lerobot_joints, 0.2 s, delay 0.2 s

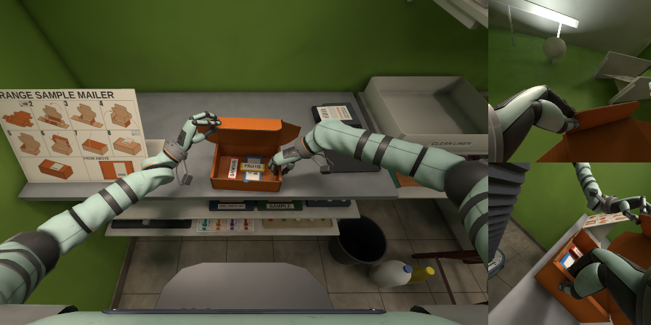R joints 50 45 -67 84 114 -55 -42, 441 -112 938, 0 4 -100, 4 100 4, 4, tips 12 30 104, 16 46 105, 4 47 105. L joints 24 37 -44 89 21 39 21, 497 75 1098, 52 -83 -20, -35 0 -94, 1, tips 10 -32 105, 18 -43 106, 6 -48 105. Torso joints 404. Base. Head 0 54. Camera 71 0 1526, 57 0 -82, 0 -100 0
{"right_j1.pos": 49.6, "right_j2.pos": 44.9, "right_j3.pos": -67.1, "right_j4.pos": 84.1, "right_j5.pos": 113.8, "right_j6.pos": -55.1, "right_j7.pos": -41.8, "right_grip.pos": 5, "right_thumb_x.pos": 12.4, "right_thumb_y.pos": 30.2, "right_thumb_z.pos": 103.9, "right_index_x.pos": 16.1, "right_index_y.pos": 46.4, "right_index_z.pos": 104.7, "right_middle_x.pos": 4.0, "right_middle_y.pos": 46.8, "right_middle_z.pos": 104.9, "left_j1.pos": 23.6, "left_j2.pos": 36.7, "left_j3.pos": -44.3, "left_j4.pos": 88.6, "left_j5.pos": 21.0, "left_j6.pos": 38.8, "left_j7.pos": 21.0, "left_grip.pos": 2, "left_thumb_x.pos": 9.8, "left_thumb_y.pos": -31.6, "left_thumb_z.pos": 105.0, "left_index_x.pos": 17.9, "left_index_y.pos": -43.5, "left_index_z.pos": 105.8, "left_middle_x.pos": 6.4, "left_middle_y.pos": -47.8, "left_middle_z.pos": 105.3, "t1.pos": 404.4, "forward.pos": 0.0, "left.pos": 0.0, "turn_left.pos": 0.0, "pan.pos": 0.0, "tilt.pos": 54.4}

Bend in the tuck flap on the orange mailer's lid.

{"right_j1.pos": 49.6, "right_j2.pos": 45.2, "right_j3.pos": -67.1, "right_j4.pos": 84.6, "right_j5.pos": 113.8, "right_j6.pos": -55.1, "right_j7.pos": -41.6, "right_grip.pos": 6, "right_thumb_x.pos": 12.7, "right_thumb_y.pos": 29.0, "right_thumb_z.pos": 104.0, "right_index_x.pos": 16.3, "right_index_y.pos": 47.0, "right_index_z.pos": 104.9, "right_middle_x.pos": 4.0, "right_middle_y.pos": 47.8, "right_middle_z.pos": 104.9, "left_j1.pos": 22.9, "left_j2.pos": 42.6, "left_j3.pos": -43.6, "left_j4.pos": 91.0, "left_j5.pos": 23.5, "left_j6.pos": 37.6, "left_j7.pos": 25.7, "left_grip.pos": 33, "left_thumb_x.pos": 12.0, "left_thumb_y.pos": -20.6, "left_thumb_z.pos": 103.9, "left_index_x.pos": 18.0, "left_index_y.pos": -60.2, "left_index_z.pos": 103.9, "left_middle_x.pos": 6.2, "left_middle_y.pos": -58.3, "left_middle_z.pos": 105.3, "t1.pos": 404.4, "forward.pos": 0.0, "left.pos": -0.2, "turn_left.pos": 0.0, "pan.pos": 0.0, "tilt.pos": 54.4}
